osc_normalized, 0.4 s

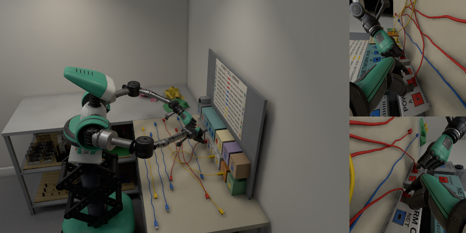R 723 -77 43, 72 0 -70, 0 100 0, 2, tips 16 35 124, 16 58 126, 7 45 63, -10 43 56, -22 42 51. L 704 67 57, 71 0 -70, 1 100 0, 17, tips 15 -24 124, 15 -70 126, 6 -44 74, -10 -40 66, -21 -39 60. Base. Camera 247 -1577 1091, 17 86 -48, 98 -19 -1

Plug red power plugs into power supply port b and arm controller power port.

[-0.039, 0.011, 0.005, 0.001, 0.005, 0.033, 1.00, 0.000, 0.000, 0.000, 0.000, 0.000, 0.000, 0.000, 0.000, 0.000, 0.000, 0.000, 0.000, 0.000, 0.000, 0.000, 0.000, 0.000, 0.000, 0.000, 0.000, 0.000, 0.64, 0.000, 0.000, 0.000, 0.000, 0.000, 0.000, 0.000, 0.000, 0.000, 0.000, 0.000, 0.000, 0.000, 0.000, 0.000, 0.002, 0.000, 0.000]
